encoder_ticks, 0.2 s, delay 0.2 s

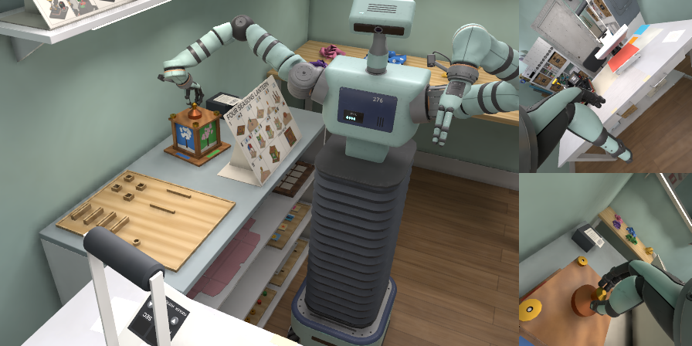R joints 59 129 -98 87 -111 116 -63, 68 -683 212, 0 0 -100, -98 19 0, 25, tips 13 20 105, 20 58 105, 5 58 105. L joints 114 80 -65 97 131 -113 82, 470 259 512, 0 0 -100, -100 0 0, 81, tips 13 10 103, 18 -89 104, 3 -90 105. Torso joints 309. Base. Camera 1517 313 1036, -75 -37 -55, -44 90 0
2721,3511,931,3040,785,3365,1326,25,13,20,105,20,58,105,5,58,105,3343,2953,1309,3147,3536,761,2976,81,13,10,103,18,-89,104,3,-90,105,309,0,0,2048

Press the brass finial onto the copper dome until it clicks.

2701,3551,1002,3037,728,3461,1245,32,13,15,105,20,63,105,5,63,105,3342,2955,1309,3148,3537,761,2976,81,13,10,103,18,-89,104,3,-90,105,308,0,0,2048
